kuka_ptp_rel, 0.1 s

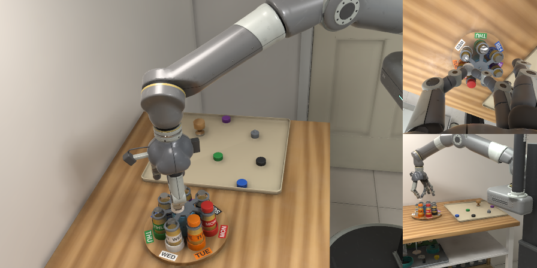R joints -27 62 -10 51 -12 78 74, 749 285 161, 2 2 -100, 22 -98 -1, 8, tips 0 -18 175, 30 100 175, 0 13 177, -30 95 176. Torso joints 881. Camera 649 1055 864, 3 -82 -57, -100 2 -8

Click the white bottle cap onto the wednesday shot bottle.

PTP_REL {A1 0.00, A2 1.46, A3 -0.05, A4 -1.99, A5 -0.12, A6 0.62, A7 0.03}
GRIP(0.0)
